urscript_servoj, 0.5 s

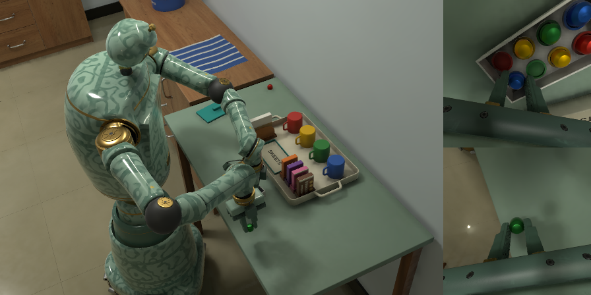R joints 103 62 -110 115 -128 89 -88, 452 -312 869, 7 -7 -99, 88 47 3, 23. L joints 80 -13 -89 61 102 -103 98, 466 -124 821, 0 0 -100, 14 99 0, 27. Torso joints 284. Base. Camera 526 -1292 2110, -10 73 -67, 99 4 -10
servoj([1.7900, 1.0743, -1.9254, 2.0102, -2.2408, 1.5485, -1.5426]) # right
rq_move(202) # right
servoj([1.3942, -0.2213, -1.5534, 1.0610, 1.7882, -1.7926, 1.7163]) # left
rq_move(192) # left
set_torso([0.284])
set_base([0.000, 0.000, 0.0000])

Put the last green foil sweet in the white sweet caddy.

rq_move(207) # right
servoj([1.4244, -0.2026, -1.5462, 1.1158, 1.8282, -1.8274, 1.7632]) # left
set_base([0.000, 0.000, -0.0001])
